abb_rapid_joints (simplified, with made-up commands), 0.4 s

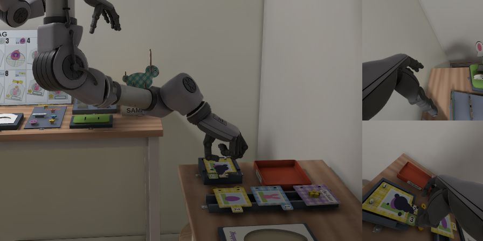R joints -19 13 90 -27 -48 68, 343 -427 65, 4 -4 -100, 68 -73 6, 17, tips 15 24 109, 23 68 110, 5 44 74, -11 40 66, -27 38 59. L joints 23 23 88 24 -74 -1, 593 425 282, 0 0 -100, -100 0 0, 96, tips 15 12 123, 26 -105 124, 5 -106 125, -16 -106 122, -40 -102 103. Torso joints 731. Base. Camera -656 -1325 609, 65 69 -31, 73 -68 0
T_ROB_R: MoveAbsJ [-19.1,12.6,89.8,-26.8,-48.1,68.0], v10, fine, tool0;
T_ROB_R: g_MoveTo 16.6;
T_ROB_R: Set_thumb [15.4,24.4,108.6];
T_ROB_R: Set_index [22.8,68.4,109.7];
T_ROB_R: Set_middle [5.0,43.5,74.1];
T_ROB_R: Set_ring [-11.3,40.1,65.9];
T_ROB_R: Set_little [-27.0,37.6,59.4];
T_ROB_L: MoveAbsJ [22.9,23.4,87.7,23.6,-73.8,-0.9], v10, fine, tool0;
T_ROB_L: g_MoveTo 96.0;
T_ROB_L: Set_thumb [15.0,12.0,123.1];
T_ROB_L: Set_index [25.9,-105.4,124.4];
T_ROB_L: Set_middle [5.0,-106.2,125.3];
T_ROB_L: Set_ring [-16.1,-106.3,121.7];
T_ROB_L: Set_little [-39.7,-102.0,103.2];
Set_torso [730.9];
Set_base [0.0,0.0,0.0];

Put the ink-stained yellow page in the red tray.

T_ROB_R: MoveAbsJ [-17.8,11.7,84.5,-29.2,-44.3,70.3], v60, fine, tool0;
T_ROB_R: g_MoveTo 16.7;
T_ROB_R: Set_thumb [15.7,25.0,108.1];
T_ROB_R: Set_index [23.0,67.7,109.3];
T_ROB_R: Set_middle [5.0,43.5,74.2];
T_ROB_R: Set_ring [-11.5,40.0,65.1];
T_ROB_R: Set_little [-27.3,37.5,58.8];
Set_base [0.0,-0.1,0.0];
